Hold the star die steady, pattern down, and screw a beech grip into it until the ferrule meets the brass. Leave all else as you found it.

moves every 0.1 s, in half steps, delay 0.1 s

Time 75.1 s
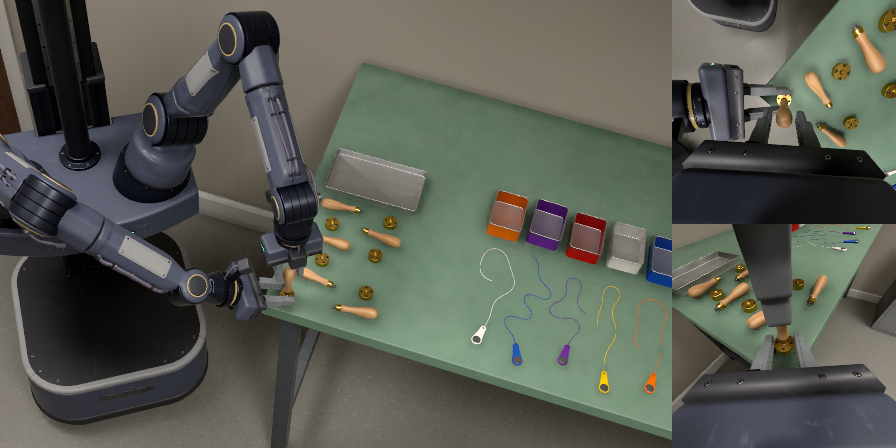C553 R515917520584547528532500405029e404841512 L513900520500600500589500546033e488804585

L497498501500382500500
L497498501500384500500
L497498501500384500500
L497498501500384500500
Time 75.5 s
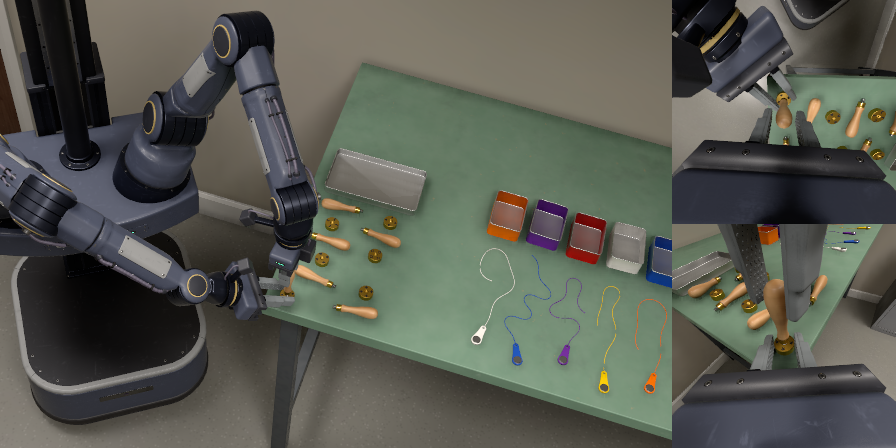C553 R515917520584547528532500405029e404841512 L513900520500600500525500597033e486803583

L497498501500384500500
L497500501500384500500
L499500502500384500500
L499498502500386500500
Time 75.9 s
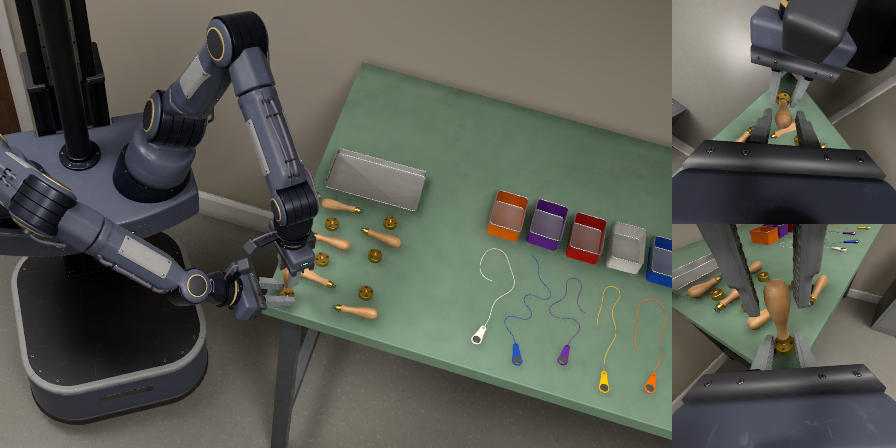C553 R515917520584547528532500405029e404841512 L513900520500600500445500584033e483802581

L497498501498384499500
L497498501498384499500e490498493
L497498501500382500500
L497498501500392500500
